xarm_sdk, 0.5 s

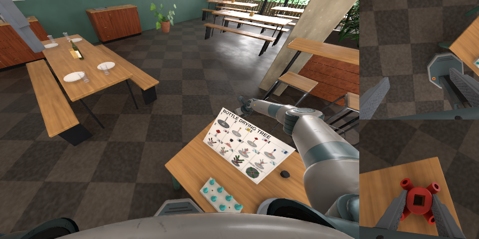R 770 -498 48, 39 12 -91, 30 -95 0, 51. L 447 357 724, 0 0 -100, 0 -100 0, 128. Base. Camera 132 -6 821, 64 -5 -77, -7 -100 0
right.set_servo_cartesian([770.3, -497.6, 48.0, -179.8, -23.9, 17.4])
right.set_gripper_position(339)
left.set_servo_cartesian([447.3, 357.4, 723.7, 180.0, 0.1, 0.1])
left.set_gripper_position(850)
base.move(0.0, 0.0, 0.0)

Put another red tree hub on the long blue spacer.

right.set_servo_cartesian([769.7, -498.5, 59.9, -179.8, -24.0, 17.4])
right.set_gripper_position(255)
left.set_servo_cartesian([447.2, 357.4, 723.7, 180.0, 0.0, 0.1])
base.move(0.2, 0.1, 0.0)
